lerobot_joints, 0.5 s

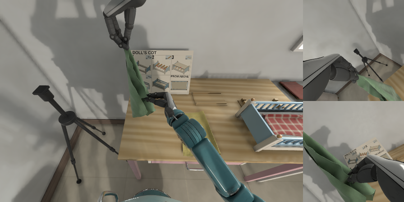R joints 10 11 -35 124 -7 -45 98, 467 13 1049, 40 87 -28, 91 -42 2, 0, tips 17 45 125, 23 53 127, 5 45 124. L joints 138 -8 -125 59 121 -113 135, 485 74 1265, 1 0 -100, -2 -100 0, 0, tips 16 -48 124, 23 -55 127, 5 -44 123. Torso joints 366. Base. Head 0 49. Camera 127 -1 1420, 66 0 -75, 0 -100 0
{"right_j1.pos": 9.7, "right_j2.pos": 10.9, "right_j3.pos": -35.2, "right_j4.pos": 123.6, "right_j5.pos": -7.1, "right_j6.pos": -45.3, "right_j7.pos": 97.5, "right_grip.pos": 0, "right_thumb_x.pos": 17.2, "right_thumb_y.pos": 45.3, "right_thumb_z.pos": 125.1, "right_index_x.pos": 22.8, "right_index_y.pos": 53.4, "right_index_z.pos": 126.5, "right_middle_x.pos": 5.3, "right_middle_y.pos": 45.4, "right_middle_z.pos": 124.0, "left_j1.pos": 138.2, "left_j2.pos": -7.7, "left_j3.pos": -124.7, "left_j4.pos": 59.2, "left_j5.pos": 121.4, "left_j6.pos": -112.9, "left_j7.pos": 134.9, "left_grip.pos": 0, "left_thumb_x.pos": 16.1, "left_thumb_y.pos": -48.5, "left_thumb_z.pos": 124.1, "left_index_x.pos": 22.6, "left_index_y.pos": -54.6, "left_index_z.pos": 126.7, "left_middle_x.pos": 5.1, "left_middle_y.pos": -43.7, "left_middle_z.pos": 122.9, "t1.pos": 366.0, "forward.pos": 0.0, "left.pos": 0.0, "turn_left.pos": 0.0, "pan.pos": 0.0, "tilt.pos": 48.6}

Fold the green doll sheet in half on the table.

{"right_j1.pos": 25.2, "right_j2.pos": 20.5, "right_j3.pos": -34.7, "right_j4.pos": 131.8, "right_j5.pos": 11.9, "right_j6.pos": -72.1, "right_j7.pos": 89.4, "right_grip.pos": 0, "right_thumb_x.pos": 18.6, "right_thumb_y.pos": 77.0, "right_thumb_z.pos": 109.8, "right_index_x.pos": 18.6, "right_index_y.pos": 31.4, "right_index_z.pos": 116.3, "right_middle_x.pos": 5.0, "right_middle_y.pos": 38.3, "right_middle_z.pos": 119.6, "left_j1.pos": 136.9, "left_j2.pos": -0.6, "left_j3.pos": -120.1, "left_j4.pos": 69.1, "left_j5.pos": 116.3, "left_j6.pos": -111.9, "left_j7.pos": 138.1, "left_grip.pos": 0, "left_thumb_x.pos": 20.1, "left_thumb_y.pos": -84.2, "left_thumb_z.pos": 103.9, "left_index_x.pos": 18.7, "left_index_y.pos": -27.4, "left_index_z.pos": 112.6, "left_middle_x.pos": 5.0, "left_middle_y.pos": -35.5, "left_middle_z.pos": 117.4, "t1.pos": 366.5, "forward.pos": 0.0, "left.pos": 0.0, "turn_left.pos": 0.0, "pan.pos": -0.1, "tilt.pos": 48.6}
